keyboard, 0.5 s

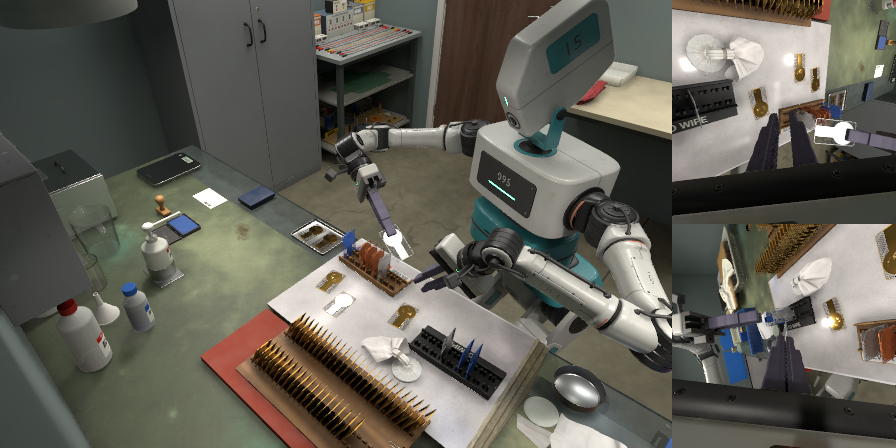R 117 718 913, 38 55 -75, -8 82 57, 1. L 179 745 757, -41 78 48, -64 -61 46, 16. Base. Camera 942, -2 60 80, 100 3 0

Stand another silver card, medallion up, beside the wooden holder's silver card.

R> d8 f18 w19 i23 q12 j24 x1 L> d3 f5 s5 k6 l2
